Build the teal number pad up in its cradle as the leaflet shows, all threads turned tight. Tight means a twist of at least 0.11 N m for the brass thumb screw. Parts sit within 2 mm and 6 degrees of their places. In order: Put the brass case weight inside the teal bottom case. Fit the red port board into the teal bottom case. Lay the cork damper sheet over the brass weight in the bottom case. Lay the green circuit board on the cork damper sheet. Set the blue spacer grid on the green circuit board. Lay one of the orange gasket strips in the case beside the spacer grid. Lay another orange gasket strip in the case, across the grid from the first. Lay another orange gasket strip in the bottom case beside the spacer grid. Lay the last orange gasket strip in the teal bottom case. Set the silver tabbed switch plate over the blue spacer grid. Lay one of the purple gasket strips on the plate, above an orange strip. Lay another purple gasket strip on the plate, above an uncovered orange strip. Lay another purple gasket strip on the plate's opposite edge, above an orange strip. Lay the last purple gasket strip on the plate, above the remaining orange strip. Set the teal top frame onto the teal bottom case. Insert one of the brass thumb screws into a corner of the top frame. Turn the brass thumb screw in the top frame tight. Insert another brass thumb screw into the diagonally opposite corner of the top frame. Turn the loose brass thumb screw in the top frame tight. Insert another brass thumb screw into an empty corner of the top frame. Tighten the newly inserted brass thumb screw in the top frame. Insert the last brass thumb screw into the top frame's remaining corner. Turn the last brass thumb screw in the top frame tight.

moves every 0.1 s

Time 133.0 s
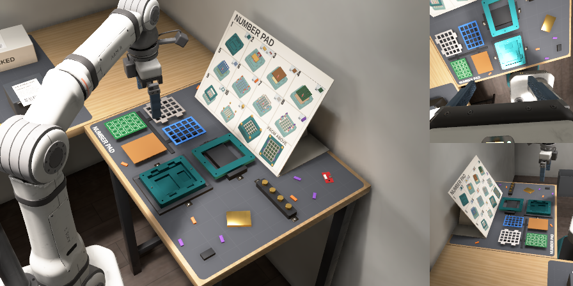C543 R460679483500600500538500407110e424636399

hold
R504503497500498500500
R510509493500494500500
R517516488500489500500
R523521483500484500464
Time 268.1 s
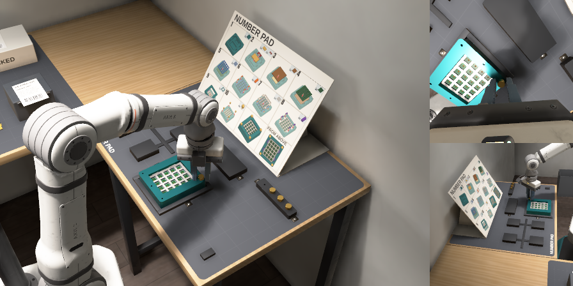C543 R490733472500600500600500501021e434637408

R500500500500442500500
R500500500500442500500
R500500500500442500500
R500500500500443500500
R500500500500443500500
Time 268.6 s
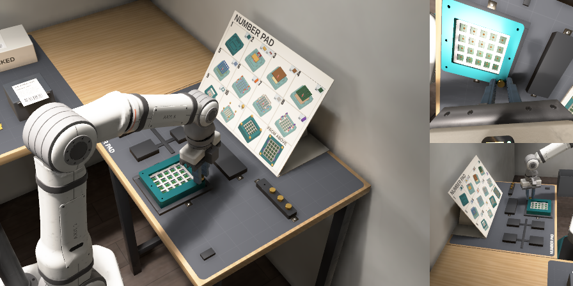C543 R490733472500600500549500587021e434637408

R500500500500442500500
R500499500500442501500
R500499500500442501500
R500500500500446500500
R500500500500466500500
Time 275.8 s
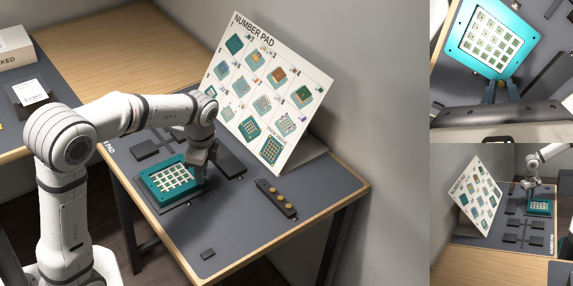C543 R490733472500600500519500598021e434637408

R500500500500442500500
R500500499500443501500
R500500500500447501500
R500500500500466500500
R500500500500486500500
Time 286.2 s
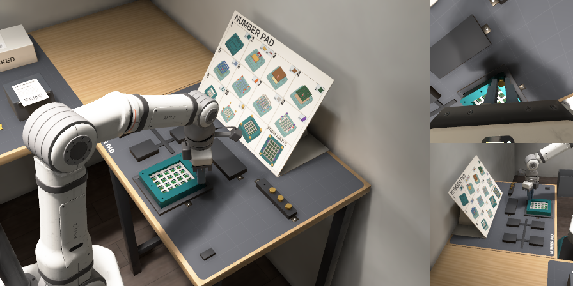C543 R490733472500600500507500400014e434637408

R501500500500527500500
R501500500500528499500
R501500500500528499500
R501500500500527499500
R501500500500527500500
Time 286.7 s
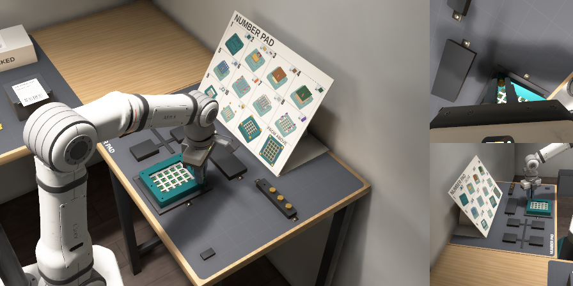C543 R490733472500600500459500409014e434637408

R501500500500527500500
R501500500500526500500
R500500500500521499500
R500500500500499500500
hold
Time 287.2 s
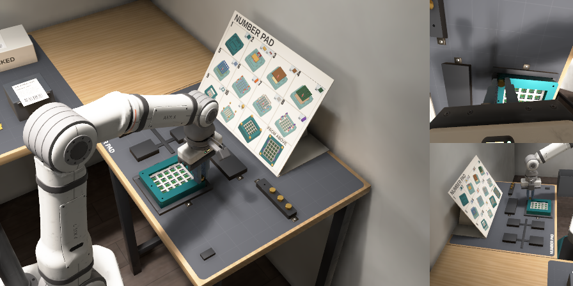C543 R490733472500600500432500427014e434637408

hold
hold
hold
R500500500500516500500
R500500500500533500500
R500500500500542500500
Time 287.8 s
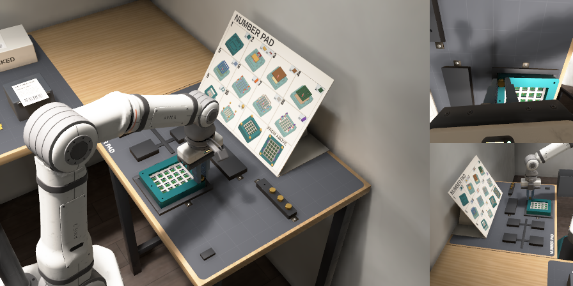C543 R490733472499600500420500440014e434637408

R500500500499542500500
R500500500499541500500
R500500500500539500500
R500500500500532500500
R500500500500525500500
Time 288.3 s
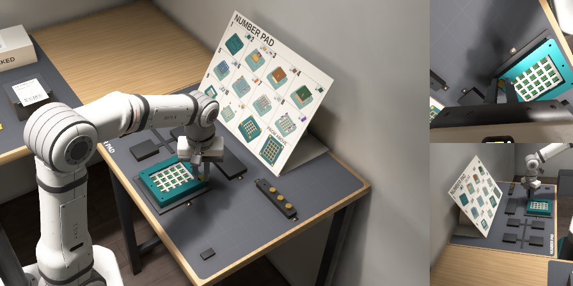C543 R490733472499600500400499506015e434637408

R500500500500514500500
hold
hold
R500500500500500500510
R500500500500500500509
hold
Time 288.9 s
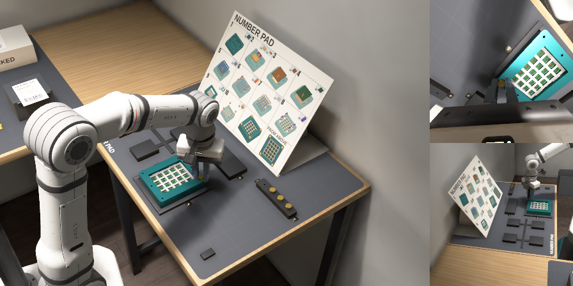C543 R490733472499600501402499518014e434637408

hold
hold
hold
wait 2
R501491499500497500500
R506483499500492500500
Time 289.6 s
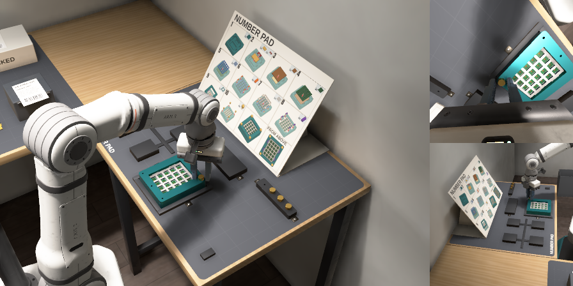C543 R491731472499600501401499515023e434637407

R520483497500487500500
R535489495499484500500
R548495493499482500500
R555497492500481500500
R559500492500482500500
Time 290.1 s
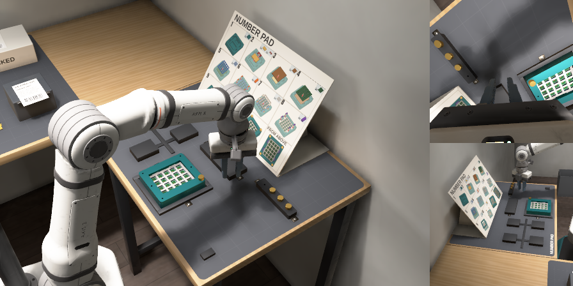C543 R513727468499600500401499484023e442639412

R558501492500482499500
R552504492500482499500
R544506493500481500500
R531511496500481500500
R519515498500483499500
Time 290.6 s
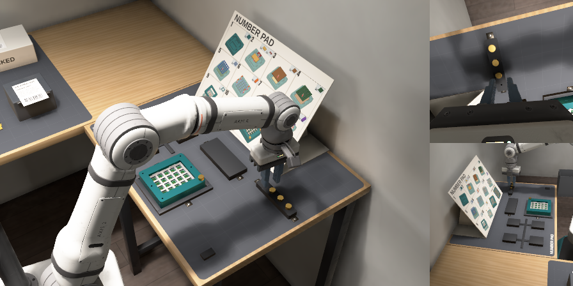C543 R534730465499600500411499455023e459646417

R508514499500488499500
R502511500500494499500
hold
R499501500
hold
hold
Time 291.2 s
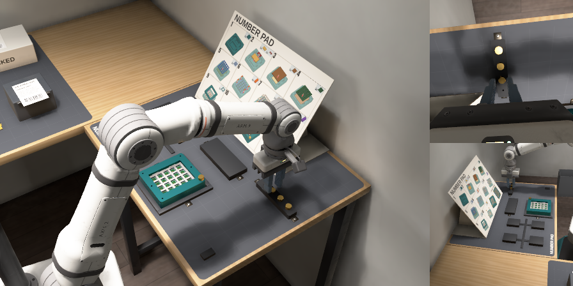C543 R536734465500600500416500445023e461647418

R499504499
R499508499
R500508499501500501500
R500505500
R500502500500500500500
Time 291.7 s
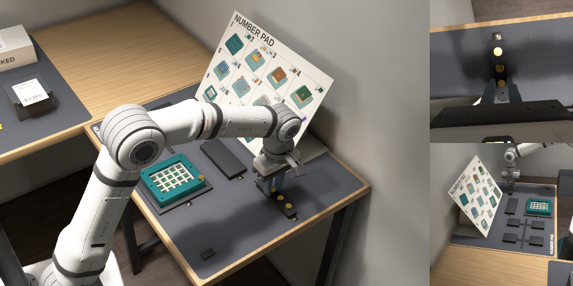C543 R536737465500600500416500446023e462647418

hold
hold
R500500500500500500484
hold
hold
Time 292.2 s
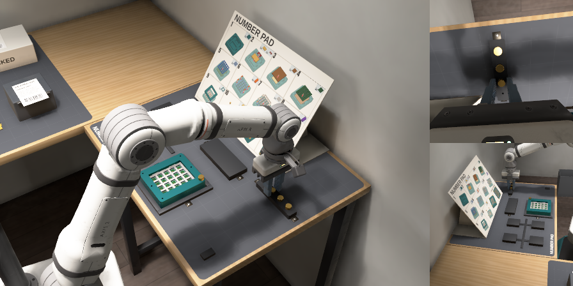C543 R536737465500600500416500446018e462647419

hold
hold
hold
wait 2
R500491499
R499482500500499500500
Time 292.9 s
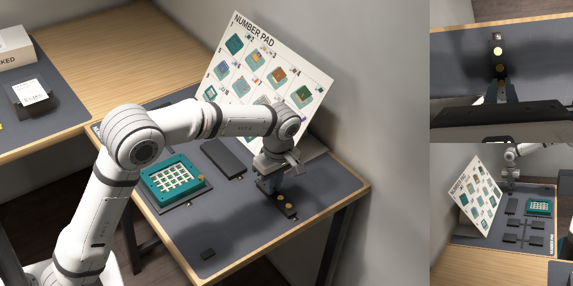C543 R536735465500600500416500445014e461647418

R497476500500493500500
R491477501500486500500
R475478504500476500500
R458481506500469500500
R447488508500466501500
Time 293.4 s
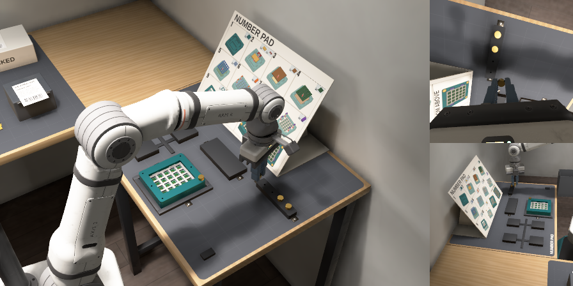C543 R524724467501600500443500418014e452643415

R444495508500466501500
R444499508500465501500
R443500508500465501500
R444500508500465501500
R444500508500466501500
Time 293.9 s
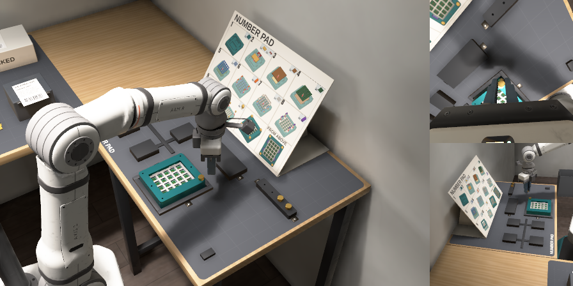C543 R494724471500600500503500400014e435638407

R444500508500466501500
R444500508500465501500
R444500509500465501500
R445500508500466501500
R450501508500466501500
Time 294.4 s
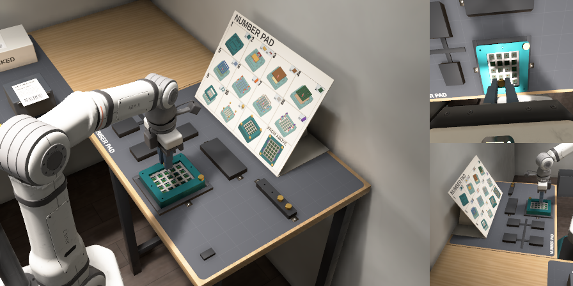C543 R465724476500600499561499421014e424636399

R456501507501465501500
R466505505500465501500
R477508503500467501500
R489510502500478501500
R497508501500489501500
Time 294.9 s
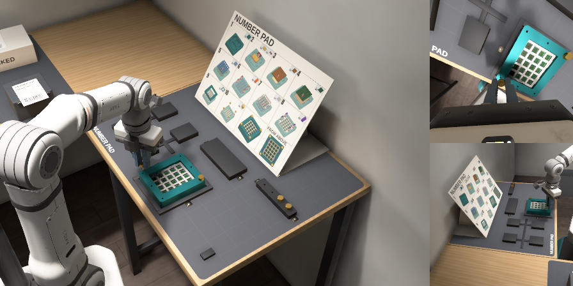C543 R452727478500600500593500462014e422636396

R500505500500496500500
hold
R500500500
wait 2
R499502500
R498504499
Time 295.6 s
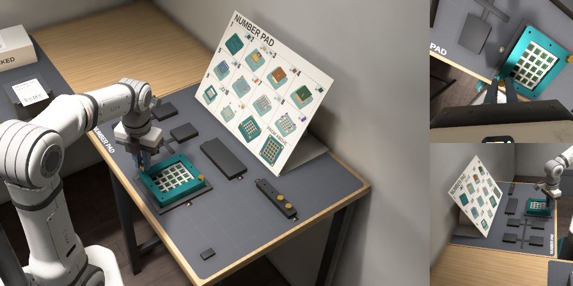C543 R452728478500600500593500464014e423636396

R498504499
R499502499
R500503499
R500505500
R500506500
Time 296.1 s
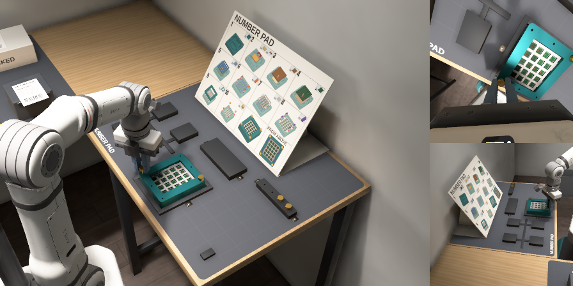C543 R451731477500600500593500464014e423636397

R500499500
hold
hold
hold
hold
R500500500
